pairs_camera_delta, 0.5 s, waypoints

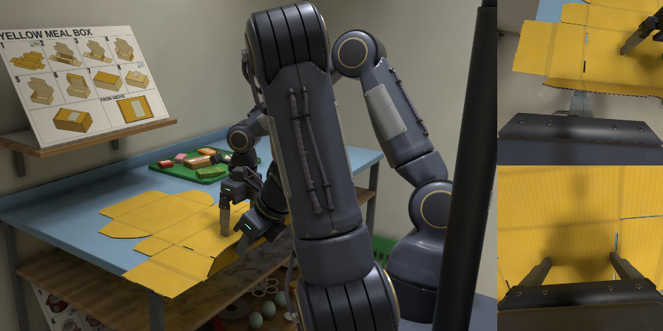R -22 141 1212, -6 94 34, 57 -25 78, 110. L -13 171 1001, -42 70 57, 57 -28 77, 0. Base. Camera 1346, 1 -95 -31

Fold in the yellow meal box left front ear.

R: position x=+1 y=+8 z=+2 rotation rx=-0.1 ry=-0.4 rz=-0.3 grip=+1 | L: position x=-42 y=+24 z=-13 rotation rx=-3.4 ry=+6.3 rz=-15.5 grip=+1 | base forward=+0 left=+0 turn_left=+0.0
